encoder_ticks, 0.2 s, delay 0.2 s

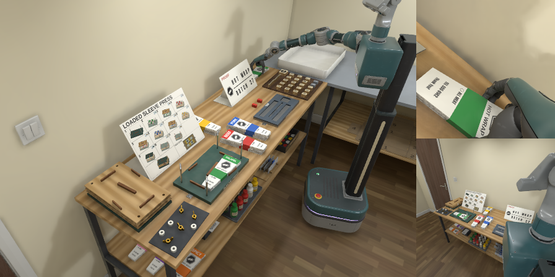R joints 71 53 -93 51 -104 33 -155, 672 -475 23, 0 0 -100, 96 -29 0, 66, tips 15 6 125, 23 86 125, 6 88 125, -10 40 62, -21 40 56. Torso joints 714. Base. Camera 465 1696 1062, 21 -76 -61, -97 -26 0
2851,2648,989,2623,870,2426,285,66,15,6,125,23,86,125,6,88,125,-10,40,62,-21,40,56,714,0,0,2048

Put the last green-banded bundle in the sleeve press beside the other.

2944,2691,971,2743,723,2572,548,51,16,31,122,22,75,124,6,75,123,-10,41,57,-21,41,52,714,0,0,2048
